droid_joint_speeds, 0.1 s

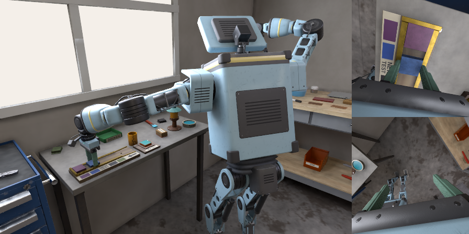R joints 3 138 34 101 138 -90 33, 397 -312 416, 0 0 -100, 0 -100 0, 110. L joints 110 125 -109 86 -90 73 -99, 84 745 38, 1 -1 -100, 86 50 0, 49. Torso joints 474. Base. Camera -920 588 584, 91 -24 -34, -26 -97 -3

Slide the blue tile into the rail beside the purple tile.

[0.07, -0.01, 0.01, -0.01, 0.01, -0.04, 0.00, 0.00, 0.01, -0.02, 0.04, -0.23, 0.09, 0.02, -0.22, 0.66, -0.012, 0.000, 0.000, 0.00]
